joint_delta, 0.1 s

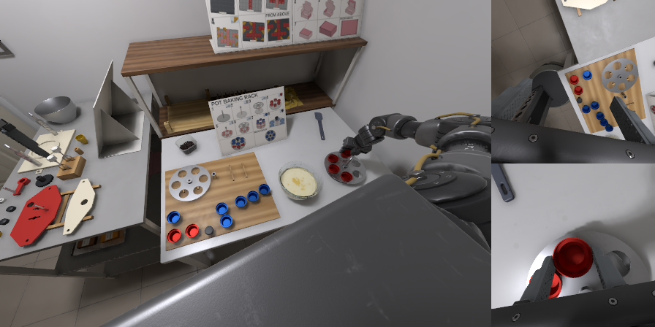R joints 31 77 -64 66 -39 -9 120, 392 -763 827, 25 -25 -94, -70 -72 1, 52. L joints 145 35 -132 115 -68 37 -154, 460 301 1242, 0 0 -100, 72 -69 0, 110. Torso joints 826. Base. Head -26 54. Camera 115 -31 1512, 53 -25 -81, -43 -90 0

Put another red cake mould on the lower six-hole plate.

R492474497462515513486487 L500501500501500500500500 B500500500
